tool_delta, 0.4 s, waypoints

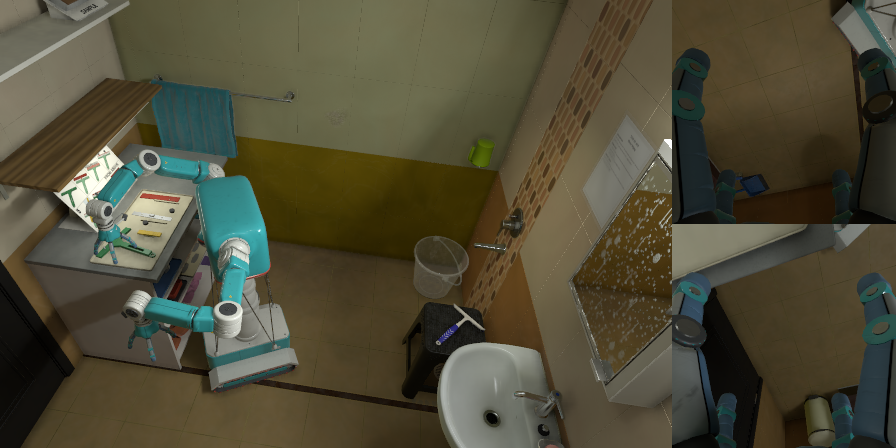R -807 1320 1203, 0 100 0, 34 0 -94, 126, tips 0 -73 123, 72 0 123, 0 72 123, -72 0 123. L -557 1382 828, 0 100 0, -34 0 94, 126, tips 0 73 123, 73 0 123, 0 -73 123, -73 0 123. Base. Camera 1541, 5 68 73, 100 -7 0

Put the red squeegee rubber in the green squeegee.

R503485505500500500486t500512500i488500500m500488500r512500500 L501516502498501505486t500488500i488500500m500512500r512500500 B497500501
